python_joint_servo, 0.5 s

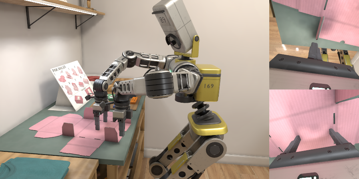R joints 99 -5 -119 69 111 -66 77, 463 59 15, 1 0 -100, -18 -98 0, 100. L joints 110 64 -121 129 89 -75 52, 333 244 51, 0 0 -100, -19 -98 0, 0. Torso joints 300. Base. Camera 220 1199 499, 6 -97 -25, -100 -6 1
right.servo_j([1.732, -0.087, -2.079, 1.202, 1.931, -1.157, 1.349])
right.gripper.move(0.100)
left.servo_j([1.920, 1.120, -2.104, 2.253, 1.552, -1.309, 0.909])
left.gripper.move(0.000)
torso.move(0.300)
base.move(0.000, 0.000, 0.000)

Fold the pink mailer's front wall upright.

right.servo_j([1.705, -0.091, -2.094, 1.192, 1.919, -1.135, 1.346])
left.servo_j([1.919, 1.042, -2.112, 2.146, 1.592, -1.280, 0.867])
torso.move(0.297)
